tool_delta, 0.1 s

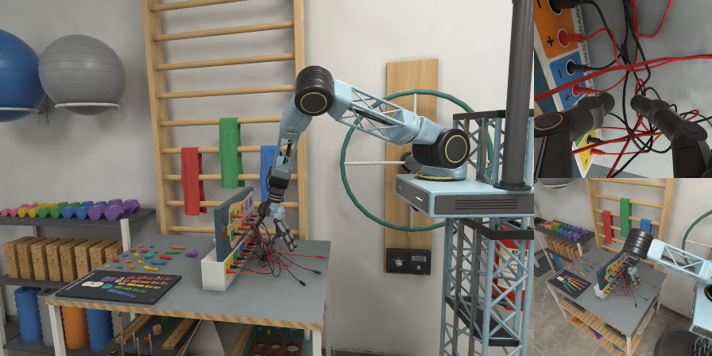R -28 473 1369, -27 96 -2, 92 25 -30, 18, tips 0 -22 176, 30 125 157, 0 19 178, -30 125 157. Camera 1394, -1 15 99, 100 4 0

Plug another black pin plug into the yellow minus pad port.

R502503515500500500501t500500500i500500500m500500500r500500500
